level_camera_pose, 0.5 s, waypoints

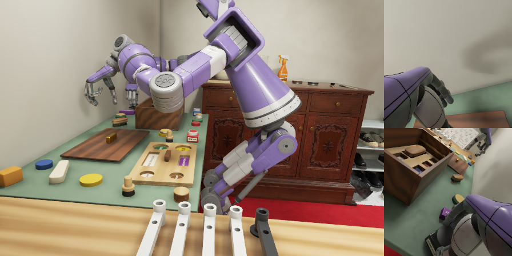R -318 264 1430, 0 100 1, -8 1 -100, 40, tips 15 18 125, 24 72 125, 7 74 125, -10 40 66. L -336 172 942, 1 100 3, 96 -2 27, 53, tips 15 5 124, 21 -62 126, 4 -63 125, -10 -41 66. Base. Camera 1072, 1 27 96, 100 -4 0
R421566608500600501492501400040t500500500i500500500m500500500r500500500 L416543486501600503596498527053t500500500i500500500m500500500r500500500 B500500500

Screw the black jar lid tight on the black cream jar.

R420568607500600501458501409021t501519496i499492498m499489497r500500495
